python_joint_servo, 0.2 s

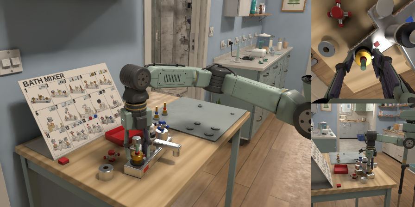R joints 32 95 -80 96 96 -99 -72, 729 144 72, 0 0 -100, -68 -73 0, 46. Torso joints 600. Base. Camera 404 788 495, 35 -87 -34, -93 -38 0
arm.servo_j([0.564, 1.663, -1.402, 1.682, 1.679, -1.729, -1.259])
arm.gripper.move(0.046)
torso.move(0.600)
base.move(0.000, 0.000, 0.000)

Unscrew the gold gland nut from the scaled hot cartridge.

arm.servo_j([0.564, 1.671, -1.410, 1.677, 1.689, -1.719, -0.819])
